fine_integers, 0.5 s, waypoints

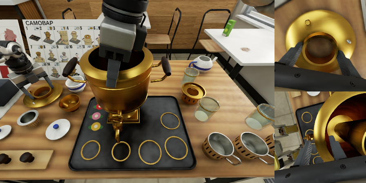R 339 55 271, -1 26 -97, 100 1 -1, 42. L 523 461 30, 0 0 -100, 80 -60 0, 82. Base. Head 0 46. Camera 120 0 442, 69 0 -72, 0 -100 0
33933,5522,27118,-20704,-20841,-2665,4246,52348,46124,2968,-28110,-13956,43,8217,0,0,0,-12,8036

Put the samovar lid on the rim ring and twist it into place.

33996,4369,29170,-20117,-21276,-2689,4225,52315,46004,5016,-28868,-12347,-2,7143,-11,2,0,-18,8035
